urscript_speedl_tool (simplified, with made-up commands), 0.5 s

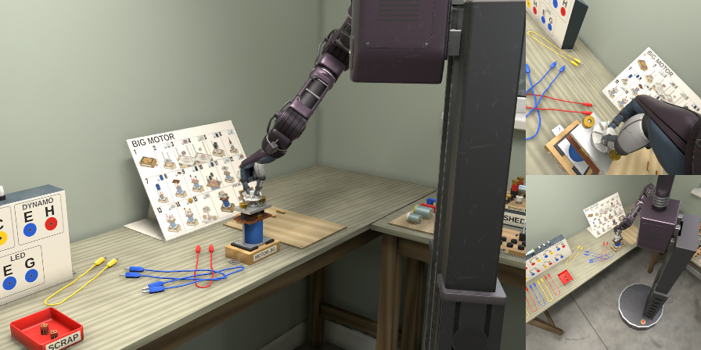R -25 428 1423, 0 100 -3, -86 2 50, 3, tips 13 29 104, 13 51 105, 6 38 53, -8 36 47, -18 35 43. Base. Camera 599, 0 26 97, 100 0 0

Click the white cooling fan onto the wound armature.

speedl(in_tool([0.000, 0.001, -0.011, 0.00, 0.00, 0.00]), a=5)
rq_move(222)
set_thumb([-0.004, -0.060, 0.019])
set_index([-0.009, 0.057, 0.019])
set_middle([0.000, 0.000, 0.000])
set_ring([0.000, 0.000, 0.000])
set_little([0.000, 0.000, 0.000])
set_base([0.000, 0.000, 0.000])
